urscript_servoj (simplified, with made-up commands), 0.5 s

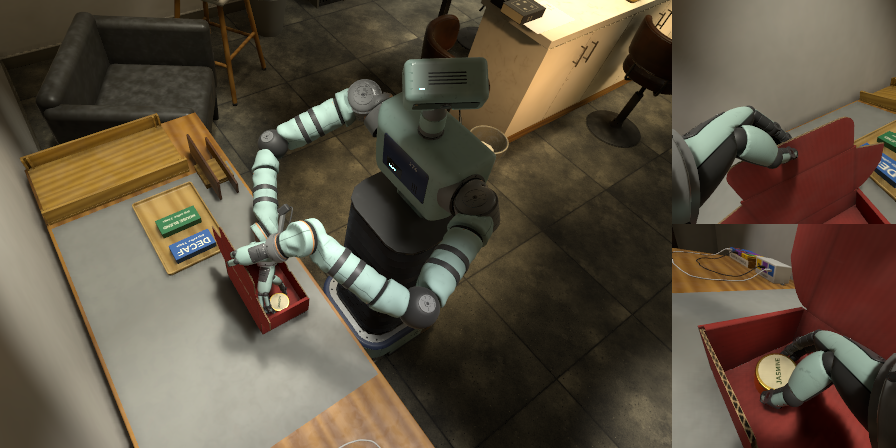R joints 69 32 -70 81 78 -40 55, 542 53 21, -24 44 -86, 89 47 0, 50, tips 12 9 105, 18 72 106, 3 71 105. L joints 82 43 -51 94 71 -71 97, 624 10 269, 15 -53 -83, -98 0 -17, 0, tips 13 -34 104, 18 -44 106, 4 -43 105. Torso joints 221. Base. Camera 821 569 1210, -39 -45 -81, -83 56 9
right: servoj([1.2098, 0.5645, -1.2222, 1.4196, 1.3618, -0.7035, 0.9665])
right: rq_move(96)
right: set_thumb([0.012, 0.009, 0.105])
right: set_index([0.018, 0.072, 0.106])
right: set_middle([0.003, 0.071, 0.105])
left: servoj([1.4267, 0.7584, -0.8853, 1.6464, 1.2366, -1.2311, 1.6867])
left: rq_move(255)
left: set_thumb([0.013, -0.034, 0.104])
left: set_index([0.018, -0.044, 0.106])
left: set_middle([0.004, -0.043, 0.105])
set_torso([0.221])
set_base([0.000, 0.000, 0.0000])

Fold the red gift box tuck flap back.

right: servoj([1.2100, 0.5645, -1.2223, 1.4201, 1.3615, -0.7039, 0.9673])
right: rq_move(142)
right: set_thumb([0.014, 0.030, 0.102])
right: set_index([0.017, 0.059, 0.105])
right: set_middle([0.003, 0.062, 0.103])
left: servoj([1.4277, 0.7570, -0.8857, 1.6494, 1.2351, -1.2336, 1.6910])
left: set_thumb([0.016, -0.059, 0.091])
left: set_index([0.016, -0.024, 0.096])
left: set_middle([0.004, -0.036, 0.100])
set_base([0.000, 0.000, 0.0001])
